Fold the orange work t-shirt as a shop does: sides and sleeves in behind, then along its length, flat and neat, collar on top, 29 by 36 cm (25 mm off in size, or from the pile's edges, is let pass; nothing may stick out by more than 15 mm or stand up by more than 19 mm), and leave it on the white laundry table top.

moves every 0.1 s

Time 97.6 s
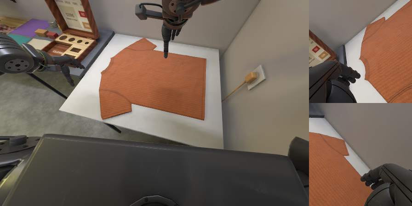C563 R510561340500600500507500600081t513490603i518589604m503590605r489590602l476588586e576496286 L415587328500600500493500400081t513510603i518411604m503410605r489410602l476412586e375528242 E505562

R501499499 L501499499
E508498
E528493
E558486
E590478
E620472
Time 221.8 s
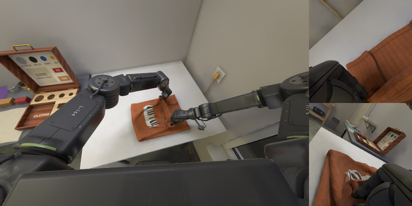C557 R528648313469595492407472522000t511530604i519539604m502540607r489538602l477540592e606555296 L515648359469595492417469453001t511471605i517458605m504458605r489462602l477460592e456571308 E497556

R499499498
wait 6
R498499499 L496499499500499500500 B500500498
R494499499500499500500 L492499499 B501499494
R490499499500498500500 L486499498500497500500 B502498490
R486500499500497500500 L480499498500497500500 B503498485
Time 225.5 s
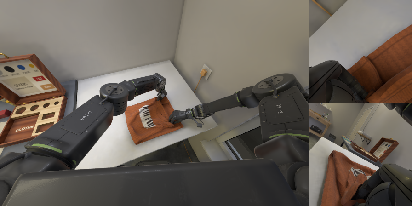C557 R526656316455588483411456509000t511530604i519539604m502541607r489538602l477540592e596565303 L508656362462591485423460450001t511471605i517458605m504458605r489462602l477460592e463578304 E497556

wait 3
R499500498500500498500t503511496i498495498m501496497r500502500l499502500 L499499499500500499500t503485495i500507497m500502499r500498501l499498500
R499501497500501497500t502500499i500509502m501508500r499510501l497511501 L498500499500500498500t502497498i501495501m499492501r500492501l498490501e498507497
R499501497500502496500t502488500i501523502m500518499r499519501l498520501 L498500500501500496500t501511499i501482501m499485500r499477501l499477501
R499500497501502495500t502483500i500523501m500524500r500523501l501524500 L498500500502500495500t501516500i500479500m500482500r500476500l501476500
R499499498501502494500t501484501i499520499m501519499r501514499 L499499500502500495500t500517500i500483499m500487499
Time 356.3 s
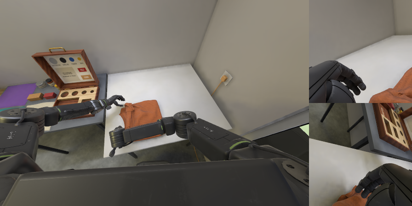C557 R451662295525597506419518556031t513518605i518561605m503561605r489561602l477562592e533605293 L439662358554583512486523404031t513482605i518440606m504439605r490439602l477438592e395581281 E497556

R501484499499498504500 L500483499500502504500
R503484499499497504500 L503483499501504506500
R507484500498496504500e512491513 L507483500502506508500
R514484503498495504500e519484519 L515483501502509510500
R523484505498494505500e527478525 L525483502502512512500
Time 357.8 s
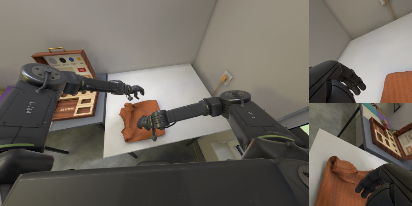C557 R487649304507600502405506530031t513518605i518561605m503561605r489561602l477562592e577586305 L476649364518598502435513425031t513482605i518440606m504439605r490439602l477438592e416558304 E497556

R538504508499492502500 L537503504500513507500
R537505508499492502500 L536503504500513507500
R536505508499493502500 L535505504501512506500
R534505507499493502500 L533505504501511506500
R532507507499494502500e521479495 L531507504501511505500
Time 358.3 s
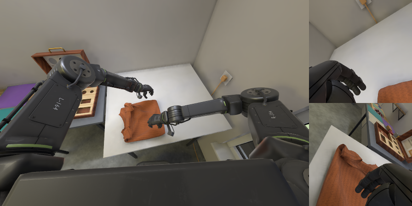C557 R501651308504600502402503520031t513518605i518561605m503561605r489561602l477562592e591578302 L489651366509600500422507438031t513482605i518440606m504439605r490439602l477438592e437556310 E497556

R530508507499494502500e514475500 L528507504500510505500
R528508506499495502500e508472504 L526508503500509505500
R526508506499495501500e503471507 L524508503500508504500
R523507505499496501500e498471509 L522508502501507504500
R520507504500496500500e495476509 L519506502501506503500
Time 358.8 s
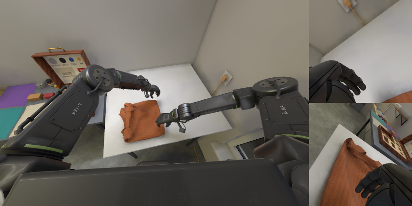C557 R514655311500600500401500512031t513518605i518561605m503561605r489561602l477562592e595567303 L501655368501600499414501450031t513482605i518440606m504439605r490439602l477438592e450563310 E497556

R513504502500497500500e493483508 L512504500501504502500
hold
hold
hold
L499499499
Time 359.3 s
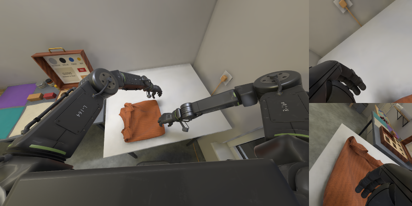C557 R516656312500600500400500510031t513518605i518561605m503561605r489561602l477562592e595563304 L503656369500600500412500452031t513482605i518440606m504439605r490439602l477438592e453566309 E497556

hold
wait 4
R497500498 L497499498
hold
R497500498
L498499499
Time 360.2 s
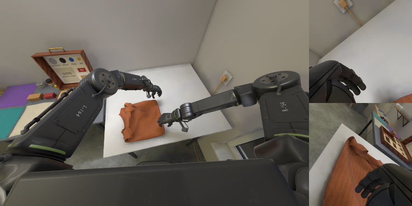C557 R516656312500600500400500510031t513518605i518561605m503561605r489561602l477562592e594563304 L503656369500600500412500452031t513482605i518440606m504439605r490439602l477438592e453566309 E497556

hold
hold
R500502499500500502500 L499502497499501502500
R501505499500499505500 L500504497498502504500
R502508500500499508500 L501507496497502506500
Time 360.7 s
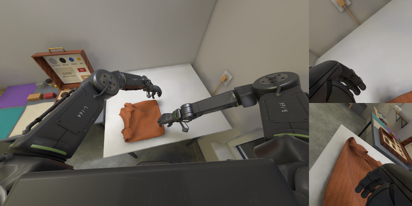C557 R516657312497600500400497509031t513518605i518561605m503561605r489561602l477562592e595564304 L503657369497600498412497453031t513482605i518440606m504439605r490439602l477438592e454567309 E497556

R502509501501498509500 L501508495496502507500
R503509501501498508500 L500507495496502508500
R502508501501498507500 L500506495497502507500
R501505500 L499503496498501505500
L499501497
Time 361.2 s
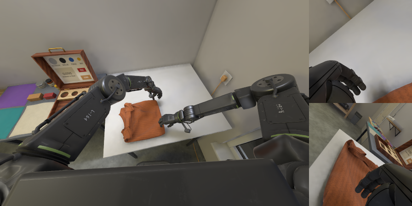C557 R517660313487599501401487507031t513518605i518561605m503561605r489561602l477562592e595565303 L502660367488599494411486456031t513482605i518440606m504439605r490439602l477438592e458571307 E497556

R499500498500500501500
hold
hold
hold
R499502499 L499501499
R499508499e498508501 L499508499e500513499
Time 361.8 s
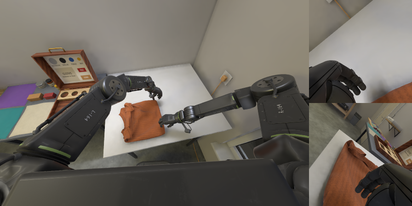C557 R517661312486599500401486507031t513518605i518561605m503561605r489561602l477562592e595566303 L503660367487599493412486456031t513482605i518440606m504439605r490439602l477438592e459572307 E497556

R499517499e498518501 L499517498e500522499
R499526499e498526501 L499526498e500530499
R499531499e497530501 L499529499e502535497
R499531499e497530501 L499530498e503536497
R499527499e498527501 L499526498e502531498
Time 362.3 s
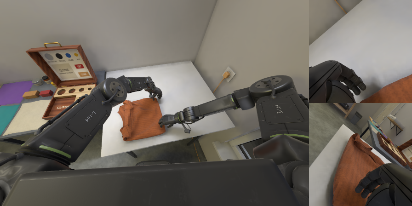C557 R517662312486599500401486507031t513518605i518561605m503561605r489561602l477562592e594567303 L503662367487599493412486456031t513482605i518440606m504439605r490439602l477438592e459574306 E497556

R499518499e500520502 L499518498e499520502
hold
hold
L499499498
hold
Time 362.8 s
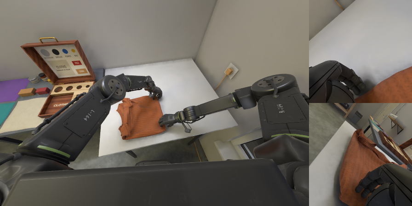C557 R517660313486599501401486507031t513518605i518561605m503561605r489561602l477562592e595565303 L503660367487599493412486456031t513482605i518440606m504439605r490439602l477438592e459571307 E497556

hold
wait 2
R499501499i500499500 L499500498t500499500
L499501498
R499501499 L498502498
L498503498
